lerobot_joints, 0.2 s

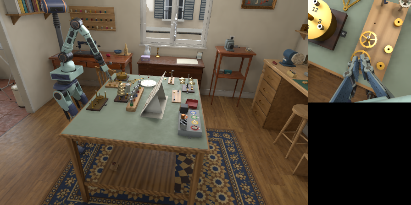R joints 1 24 14 137 77 4 -102, 431 125 76, 29 22 -93, 59 -80 0, 7. Torso joints 420. Base. Camera 1183 -1716 890, -12 86 -50, 99 15 2
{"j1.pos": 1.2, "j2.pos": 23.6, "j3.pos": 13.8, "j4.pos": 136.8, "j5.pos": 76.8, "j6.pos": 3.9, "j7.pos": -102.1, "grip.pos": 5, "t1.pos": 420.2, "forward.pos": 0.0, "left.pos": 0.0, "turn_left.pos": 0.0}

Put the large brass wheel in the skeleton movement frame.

{"j1.pos": -7.3, "j2.pos": 21.1, "j3.pos": 4.6, "j4.pos": 136.8, "j5.pos": 69.7, "j6.pos": 7.8, "j7.pos": -93.5, "grip.pos": 0, "t1.pos": 420.0, "forward.pos": -0.1, "left.pos": -0.1, "turn_left.pos": 0.0}
